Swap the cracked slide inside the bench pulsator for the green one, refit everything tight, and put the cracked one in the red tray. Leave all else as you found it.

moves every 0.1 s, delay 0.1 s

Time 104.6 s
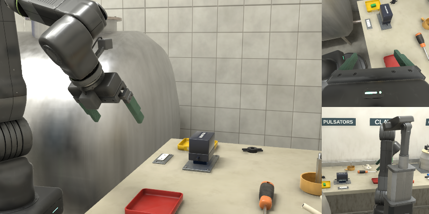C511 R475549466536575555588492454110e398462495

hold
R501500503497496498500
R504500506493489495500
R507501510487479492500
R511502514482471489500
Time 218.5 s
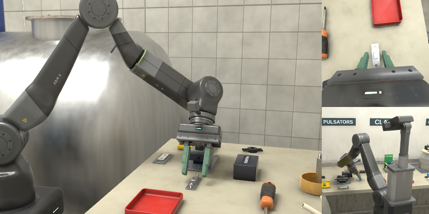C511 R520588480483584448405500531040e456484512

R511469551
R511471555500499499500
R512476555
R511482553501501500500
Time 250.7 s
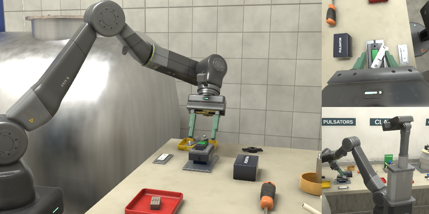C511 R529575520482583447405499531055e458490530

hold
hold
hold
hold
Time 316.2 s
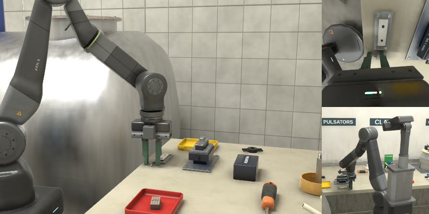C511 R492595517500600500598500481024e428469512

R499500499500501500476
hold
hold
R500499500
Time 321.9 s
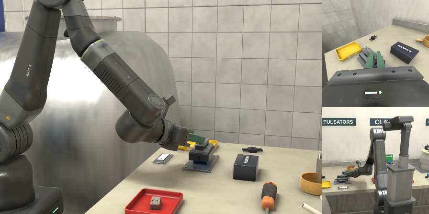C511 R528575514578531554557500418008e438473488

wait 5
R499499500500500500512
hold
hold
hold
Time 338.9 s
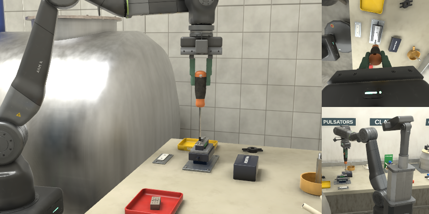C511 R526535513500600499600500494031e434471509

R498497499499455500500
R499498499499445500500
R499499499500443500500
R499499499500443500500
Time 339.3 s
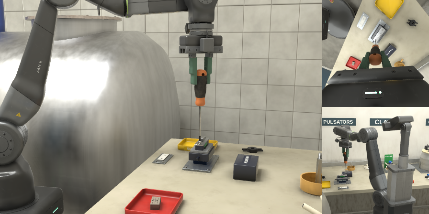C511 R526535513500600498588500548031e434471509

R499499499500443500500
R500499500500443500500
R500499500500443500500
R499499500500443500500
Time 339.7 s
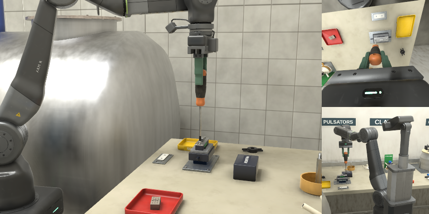C511 R527535513501600500522500598031e433471509

R499499500500443500500
R500499500500443500500
R500499500499443500500
R499499500499443500500
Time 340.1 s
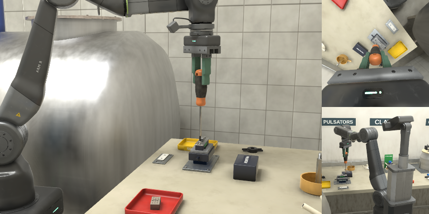C511 R527535513501600501440500580031e434471509

R498499500500443500500
R499499500500443500500
R499499500500443500500
R498499501500443500500
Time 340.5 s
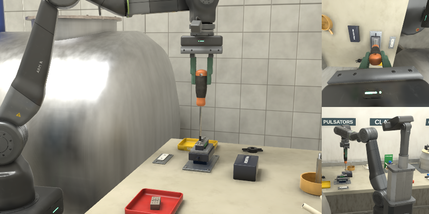C511 R527535513500600501400500497031e435471509

R498499500500443500500
R498498500500443500500
R498499500500443500500
R498499500500443500500
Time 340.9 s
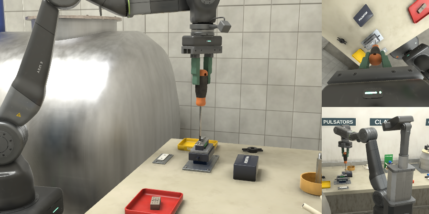C511 R527535514499600501429500430031e435471509

R498499500500447500500
R498502500500467500500
R499504499500492500500
R499503499500522500500
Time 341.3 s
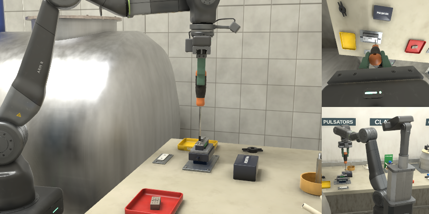C511 R527535514499600500492500400031e435471509

R499501499500545500500
R499501500500555500500
R500501499500558500500
R500501499500558500500
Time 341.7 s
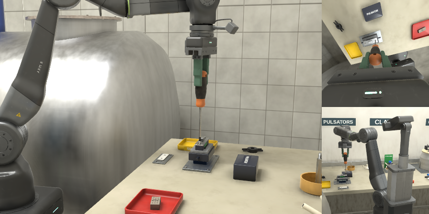C511 R527536514499600501443500418031e435471509

R499501499500558500500
R499502499500558500500
R499502499500558500500
R499501499500559500500
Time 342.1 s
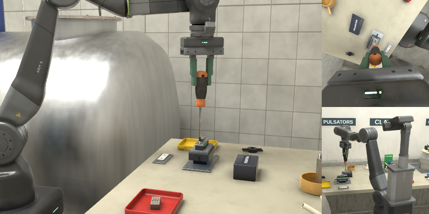C511 R527536513500600501401500490031e434471509

R499501499500559500500
R499501499500558500500
R499501499500558500500
R499501499500558500500
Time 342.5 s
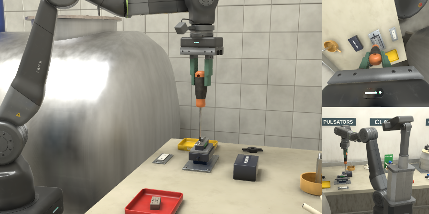C511 R527536513501600501435500576031e434471509

R499501499500558500500
R498501499500558500500
R498501499500558500500
R498501499500559500500
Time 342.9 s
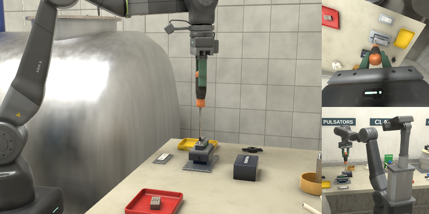C511 R527536513501600500504500600031e434471509

R498501499500559500500
R498501500500558500500
R499501500500558500500
R499501500500558500500
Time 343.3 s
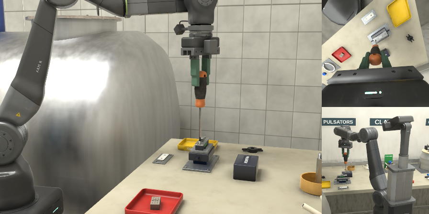C511 R526536513501600499584500554031e434471509

R499501500500554500500
R499501500500534500500
R499501500500513500500
hold
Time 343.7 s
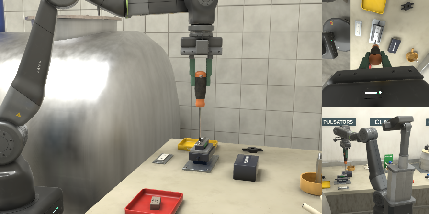C511 R526536513500600499600500496031e434471509

hold
R499498499
R499496499500497500500
R499496499499477500500
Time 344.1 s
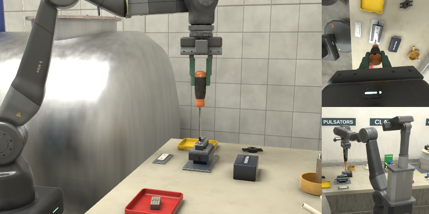C511 R526535513500600499600500495031e434471509

R499497499499455500500
R499498499500445500500
R499499499500443500500
R499499499500443500500
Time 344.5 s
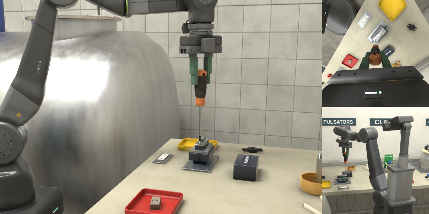C511 R526535513501600499582500557031e434471509

R500499500500443500500
R500499500500443500500
R499499499499443500500
R499499499499443500500
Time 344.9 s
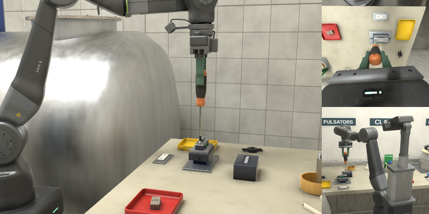C511 R527535513501600500511500599031e433471509

R499499500500443501500
R500499500500443501500
R500499500500443500500
R499499500500443500500
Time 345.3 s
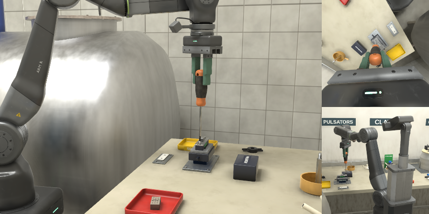C511 R527535513500600501425500566031e434471509

R498499500500443500500
R499499501500443500500
R498499501500443500500
R498499500500443500500
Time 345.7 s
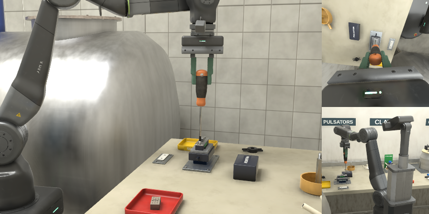C511 R527535514500600501400500497031e435471509

R498499500500443500500
R499499500500443500500
R498499500500443500500
R498499500500443500500
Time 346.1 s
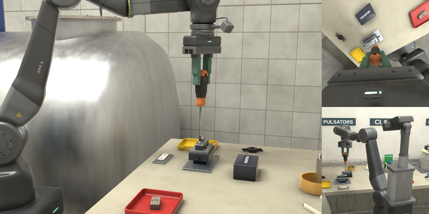C511 R527535514499600500437500422031e435471509

R498499500500447500500
R498502500500467500500
R498504500500492500500
R499502499500522500500
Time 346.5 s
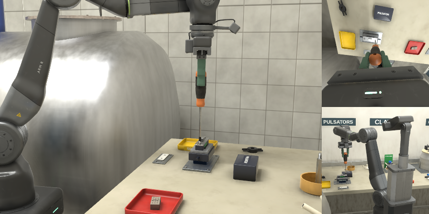C511 R527536514499600500491500400031e435471509

R500501499500545500500
R500501499500555500500
R499501499500558500500
R499501499500558500500
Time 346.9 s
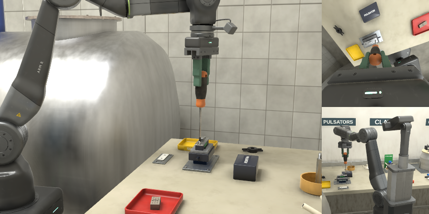C511 R527536514499600501434500425031e435471509

R499501499500558500500
R500501499500558500500
R499501499500559500500
R499501499500559500500
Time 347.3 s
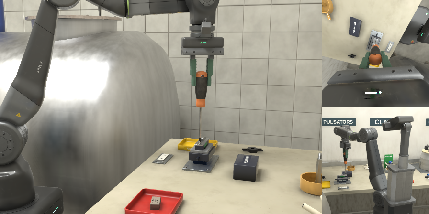C511 R527536513500600501400500500031e434471509

R499501498500558500500
R499501498500558500500
R499501499500558500500
R499501499500558500500
